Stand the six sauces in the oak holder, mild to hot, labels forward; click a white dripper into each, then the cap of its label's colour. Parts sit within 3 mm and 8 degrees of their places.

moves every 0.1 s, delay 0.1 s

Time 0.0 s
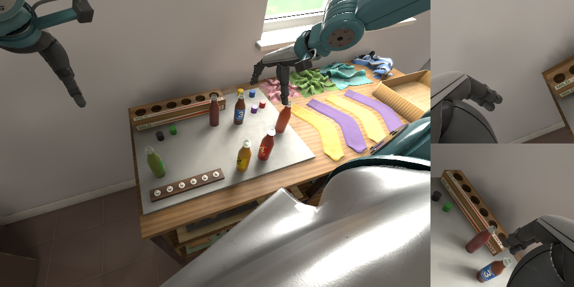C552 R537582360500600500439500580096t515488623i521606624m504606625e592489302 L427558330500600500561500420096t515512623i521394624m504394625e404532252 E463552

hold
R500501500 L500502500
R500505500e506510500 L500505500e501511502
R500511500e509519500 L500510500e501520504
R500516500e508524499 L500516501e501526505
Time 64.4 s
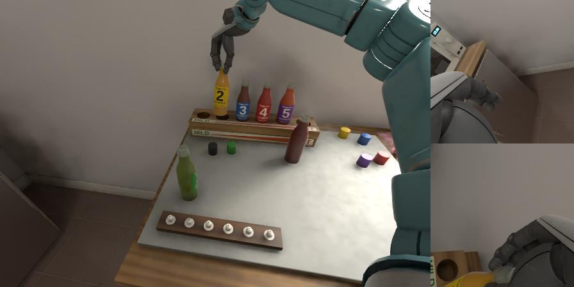C539 R505546394497600504445495583016t515531624i524559624m507564626e572518326 L379532225500600500558500419096t515512623i521394624m504394625e386535154 E464539

R502513509501495500500
R501506502
hold
hold
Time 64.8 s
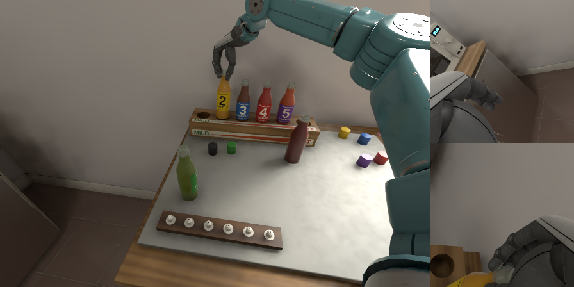C539 R506554402497600504436495577016t515531624i524559625m506564625e570521328 L379532225500600500558500419096t515512623i521394624m504394625e386535154 E464539

hold
hold
hold
R500498499
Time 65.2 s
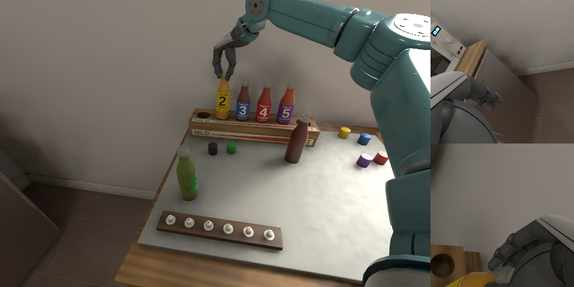C539 R506554402497600504436495577016t515531624i524559625m506564625e570521328 L379532225500600500558500419096t515512623i521394624m504394625e386535154 E464539

hold
hold
hold
R499500499501499499500
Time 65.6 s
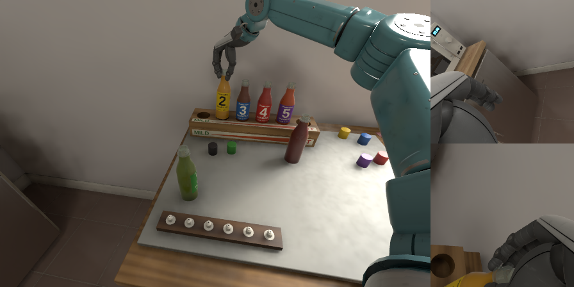C539 R506554401497600504436495577016t515531624i524559625m506564625e570521328 L379532225500600500558500419096t515512623i521394624m504394625e386535154 E464539

R498500499502497499500
R498500499502496499500
R499501500502497499500
R499503500
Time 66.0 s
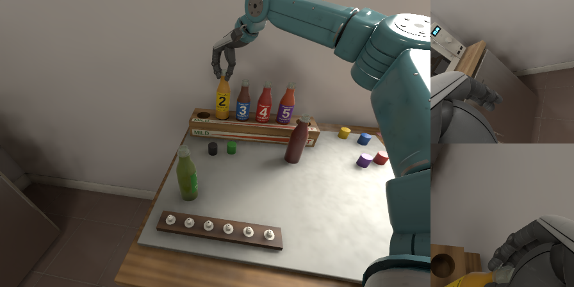C539 R506554401498600506434494575016t515531624i524559625m506564625e571521328 L379532225500600500558500419096t515512623i521394624m504394625e386535154 E464539

R500504500
R500505499
R500505499
hold
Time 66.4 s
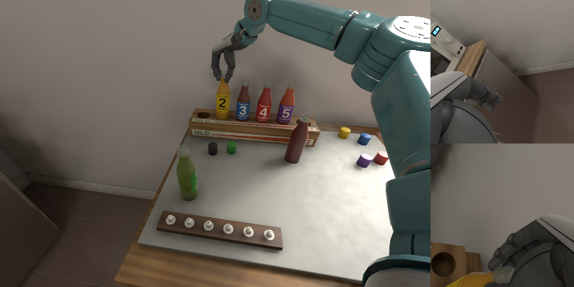C539 R506556401498600508432493573016t515531624i524559625m506564625e571522328 L379532225500600500558500419096t515512623i521394624m504394625e386535154 E464539

R500500500
hold
Rt501515495m499487494
hold
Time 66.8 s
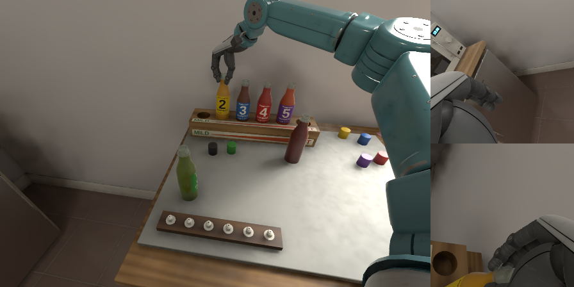C539 R506557401498600507432493573016t515531624i524559625m506564625e571522328 L379532225500600500558500419096t515512623i521394624m504394625e386535154 E464539

R500502499
R500507499
R500510499
R499509498
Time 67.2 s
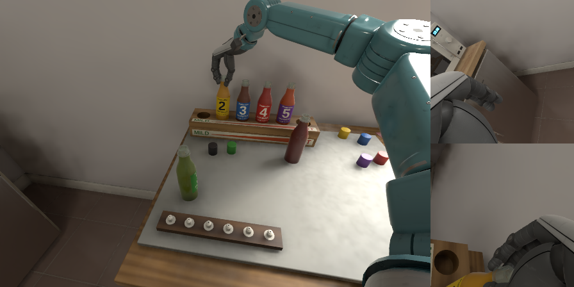C539 R506559401498600507432493573015t516531624i524559625m505564625e572523328 L379532225500600500558500419096t515512623i521394624m504394625e386535154 E464539

R499506499t500508498i499499499m500493497
Rt499500500i500499500m500499500
Rt500499500i500501500m500501500
R500501500t500499500i500502500m500502500
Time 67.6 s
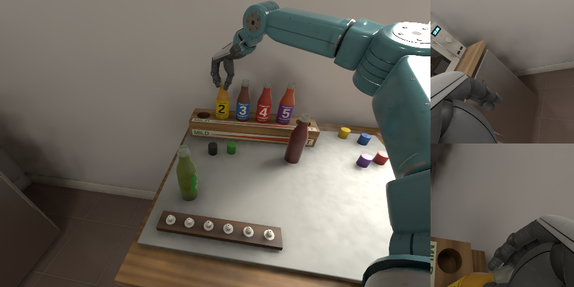C539 R505561401498600508432493573017t516530624i524560625m505565626e572524329 L379532225500600500558500419096t515512623i521394624m504394625e386535154 E464539

Rt500498500i500503500m500502500
Rt500498500i500503500m500503500
Rt499491500i500510501m500508500
Rm501506500
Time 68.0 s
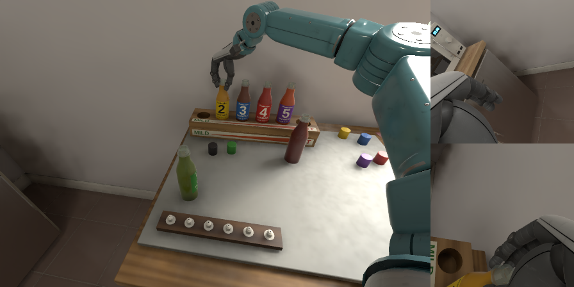C539 R505562401498600507432493573023t516528624i524563625m505568626e572524329 L379533225500600500558500419096t515512623i521394624m504394625e386535154 E464539

Rt499494500i500508500
Rt500499500m501500500
hold
Ri500501500
R500496500t500497500i500504500m500503500
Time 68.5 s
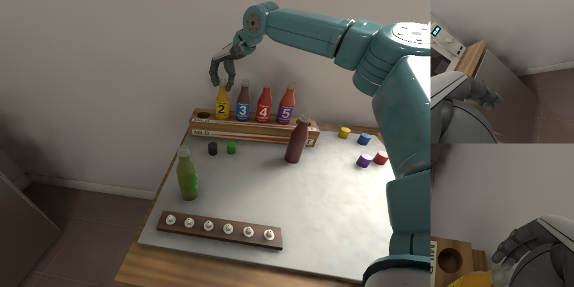C539 R505562401498600507432493573036t515521624i524572625m507572626e572524328 L379533225500600500558500419096t515512623i521394624m504394625e386535154 E464539

R500489500
R500480499500499500500e496497501
R500473499t500498500
R498473494500496499500
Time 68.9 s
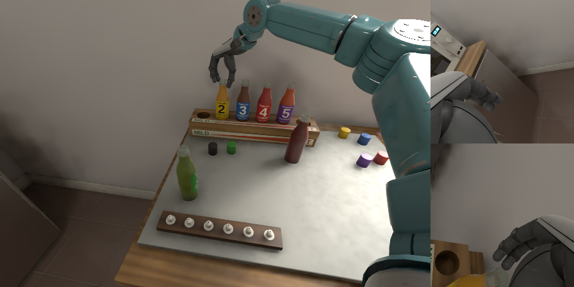C539 R505557401498600507432493573041t515519624i524575625m507575626e572523328 L379532225500600500558500419096t515512623i521394624m504394625e386535154 E464539

R494478483500490500500
R490487468500483500500
R487496456499478500500
R484500449499474500500
